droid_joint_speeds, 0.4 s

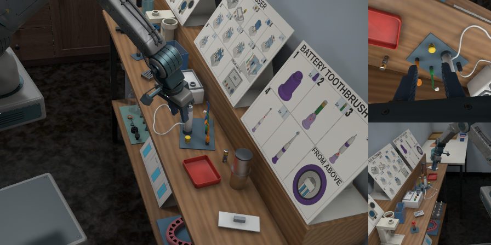R joints 42 40 -16 90 37 49 -89, 476 -432 951, 32 6 -95, -20 98 0, 34. Torso joints 528. Base. Camera -163 -1330 1811, 46 63 -63, 84 -54 8

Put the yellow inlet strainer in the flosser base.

[-0.01, 0.10, 0.04, -0.07, 0.03, -0.05, 0.01, 0.69, 0.000, 0.000, 0.000, 0.000]
